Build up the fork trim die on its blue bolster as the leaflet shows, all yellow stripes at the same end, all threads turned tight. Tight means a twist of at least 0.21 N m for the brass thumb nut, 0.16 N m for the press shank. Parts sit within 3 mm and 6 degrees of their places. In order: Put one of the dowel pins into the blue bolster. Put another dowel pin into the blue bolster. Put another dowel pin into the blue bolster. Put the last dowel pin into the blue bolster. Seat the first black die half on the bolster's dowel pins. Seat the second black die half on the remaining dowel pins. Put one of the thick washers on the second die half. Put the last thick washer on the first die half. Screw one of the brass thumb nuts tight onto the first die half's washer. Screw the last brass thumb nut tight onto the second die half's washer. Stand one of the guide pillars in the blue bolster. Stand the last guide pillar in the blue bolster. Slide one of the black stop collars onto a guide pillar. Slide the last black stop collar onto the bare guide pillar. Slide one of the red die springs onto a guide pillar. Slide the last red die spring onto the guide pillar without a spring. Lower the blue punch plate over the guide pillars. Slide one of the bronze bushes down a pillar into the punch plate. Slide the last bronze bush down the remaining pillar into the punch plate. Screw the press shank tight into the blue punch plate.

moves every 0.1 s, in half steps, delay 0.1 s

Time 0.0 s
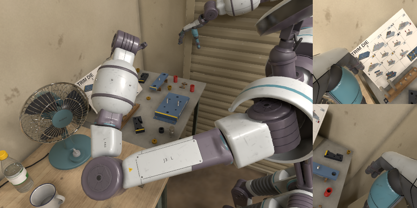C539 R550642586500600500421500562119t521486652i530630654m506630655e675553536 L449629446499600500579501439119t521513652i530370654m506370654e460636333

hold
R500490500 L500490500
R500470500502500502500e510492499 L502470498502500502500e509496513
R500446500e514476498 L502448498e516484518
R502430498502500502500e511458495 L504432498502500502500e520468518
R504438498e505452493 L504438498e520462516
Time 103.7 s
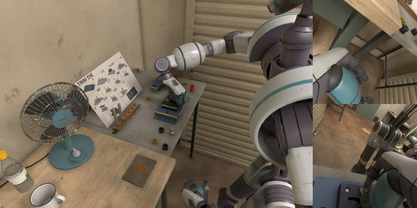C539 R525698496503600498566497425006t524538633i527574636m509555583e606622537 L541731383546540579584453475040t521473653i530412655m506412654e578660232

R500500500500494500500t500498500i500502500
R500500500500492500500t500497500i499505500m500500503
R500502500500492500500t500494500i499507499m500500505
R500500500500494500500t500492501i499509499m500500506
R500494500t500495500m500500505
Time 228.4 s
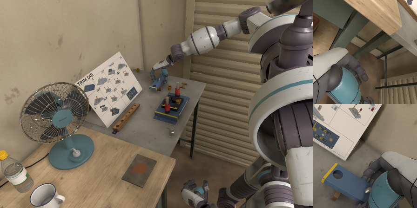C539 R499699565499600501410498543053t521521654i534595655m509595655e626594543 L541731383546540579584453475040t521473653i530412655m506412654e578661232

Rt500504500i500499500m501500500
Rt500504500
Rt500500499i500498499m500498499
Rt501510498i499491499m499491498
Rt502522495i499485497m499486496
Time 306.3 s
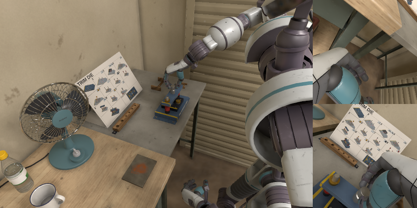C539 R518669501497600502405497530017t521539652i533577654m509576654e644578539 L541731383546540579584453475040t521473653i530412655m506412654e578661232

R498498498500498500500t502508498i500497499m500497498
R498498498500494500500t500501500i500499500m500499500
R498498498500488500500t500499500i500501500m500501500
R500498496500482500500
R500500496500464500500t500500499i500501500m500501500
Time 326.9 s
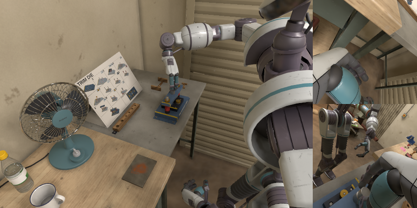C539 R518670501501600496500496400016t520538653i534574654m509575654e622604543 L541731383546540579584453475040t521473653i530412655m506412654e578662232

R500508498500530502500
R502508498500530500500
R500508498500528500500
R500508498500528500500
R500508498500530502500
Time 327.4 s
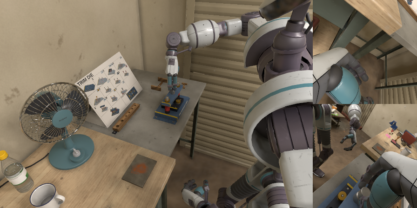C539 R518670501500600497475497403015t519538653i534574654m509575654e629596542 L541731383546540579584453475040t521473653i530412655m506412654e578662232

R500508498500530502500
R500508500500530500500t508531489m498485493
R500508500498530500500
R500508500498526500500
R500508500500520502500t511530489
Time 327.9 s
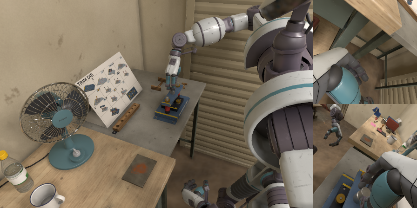C539 R518670501499600497449497414014t516539652i534573654m508575654e635588542 L541731383546540579584453475040t521473653i530412655m506412654e578662232

R498508498500514502500
R498508498500512500500
R500508498500510500500
R500508498500510500500
R500508498500512500500t513530489i496488495m500484493
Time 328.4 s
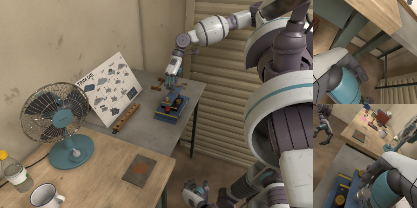C539 R518670501498600497442497419014t516539652i535573654m508575654e637585541 L541731383546540579584453475040t521473653i530412655m506412654e578662232

R500500500500500500500
hold
hold
hold
Rt514530489i497486495
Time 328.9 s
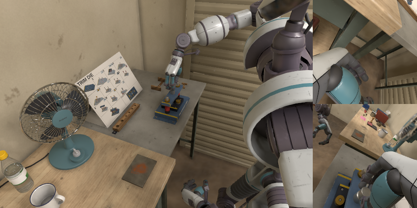C539 R518670501498600497442497419015t517539652i534574654m508575654e637584541 L541731383546540579584453475040t521473653i530412655m506412654e578662232

Rt513528491i497487495m500485493
R500502500500498500500t507514496i499494498m500493497
R500502500500492500500t499500500i499500500m499500500
R500500500500488500500t500499500i500501500m500501500
R500500500500486500500
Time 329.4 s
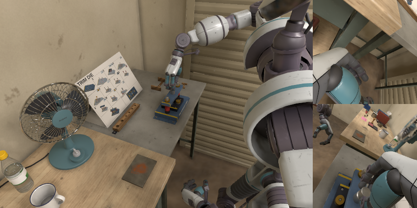C539 R518670501498600497445497416017t517537653i534575654m507576655e636586541 L541731383546540579584453475040t521473653i530412655m506412654e578662232

R500502502500486500500t501500500i500501500m500501500
R498502502500486500500t500499500i500501500m500501500
R500500500500486500500t500496500i500505500m500506500
R500500500500486498500t502491500i500511500m501510499
R500494500500490498500t504491500i499512500m501510499
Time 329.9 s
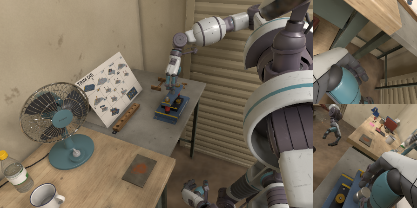C539 R518670501498600497456496410025t517534653i534579654m508581655e634590542 L541731383546540579584453475040t521473653i530412655m506412654e578662232

R500484500t503495500i500507500m501506500
R502466502500500500500t502499500
R505450507500504500500
R518442522502518500500
R535444544502532498500
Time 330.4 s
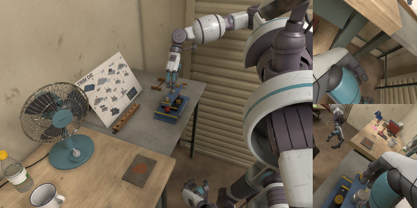C539 R518662502499600497457497410040t521528653i534588654m509589654e637584541 L541731383546540579584453475040t521473653i530412655m506412654e578662232

R549452562502544498500
R556462569500550498500
R553476567500548498500
R544488557502542498500
R531500544502530498500
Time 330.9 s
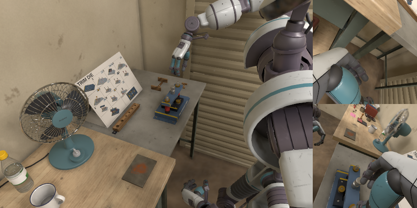C539 R531652518500600499425499433040t521528653i534588654m509589655e653556532 L541731383546540579584453475040t521473653i530412655m506412654e578662232

R521504529500520498500
R510506515500510498500
hold
hold
hold
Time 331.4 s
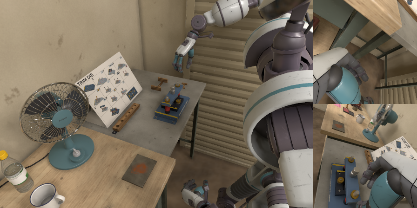C539 R535652523501600500417501444040t521528653i534588654m509589655e655552530 L541731383546540579584453475040t521473653i530412655m506412654e578662232

hold
hold
hold
hold
hold
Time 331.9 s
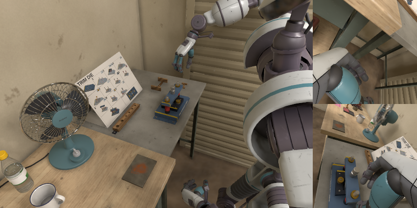C539 R535652523501600500418501443040t521528653i534588654m509589655e655552530 L541731383546540579584453475040t521473653i530412655m506412654e578662232

hold
hold
hold
hold
hold
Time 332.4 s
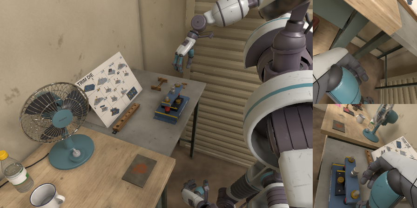C539 R535652523501600500418501443040t521528653i534588654m509589655e655552530 L541731383546540579584453475040t521473653i530412655m506412654e578662232

done
